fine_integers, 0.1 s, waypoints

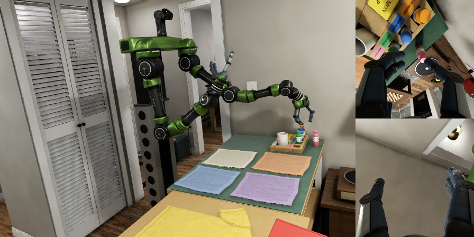R 468 -77 1395, -7 57 82, -90 33 -30, 126, tips 0 -75 146, 12 74 147, -12 74 147. L 817 277 973, 18 -1 -98, 78 61 14, 40, tips 0 29 146, 12 -28 147, -12 -28 147. Base. Camera 1072 -1461 1437, -54 81 -22, 84 53 -12
46816,-7749,139510,-5816,2799,10987,12610,0,-7491,14556,1152,7365,14673,-1151,7366,14673,81655,27651,97288,13177,26710,1076,4011,0,2915,14572,1152,-2818,14698,-1151,-2795,14689,0,0,0

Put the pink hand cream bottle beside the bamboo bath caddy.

52419,-5380,127510,-4978,8092,9121,12610,0,-7483,14560,1151,7360,14675,-1152,7360,14675,81634,27736,97205,13176,26711,1079,4028,0,2944,14577,1152,-2806,14704,-1151,-2689,14609,2,19,-5
